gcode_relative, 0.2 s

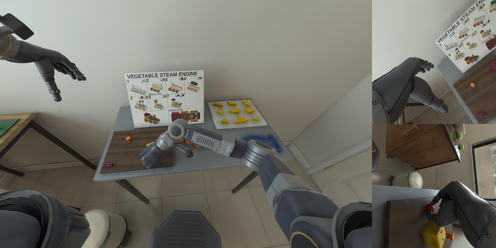R 358 178 28, 27 42 -87, -85 53 0, 9, tips 15 28 124, 16 59 125, 7 43 71, -10 40 63, -21 39 57. L 452 387 358, 0 0 -100, -100 0 0, 96, tips 15 12 123, 21 -106 124, 4 -106 125, -13 -107 122, -28 -104 102. Base. Camera 112 5 577, 66 2 -75, 3 -100 0

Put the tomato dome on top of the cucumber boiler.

T1 G91 G1 X1.3 Y-2.0 Z9.4 A0.0 B0.0 C-0.5 S0.0
T1 M100 (middle) 0.0 0.0 -1.2
T1 M100 (ring) 0.0 -0.1 -0.9
T1 M100 (little) 0.1 1.0 -0.8
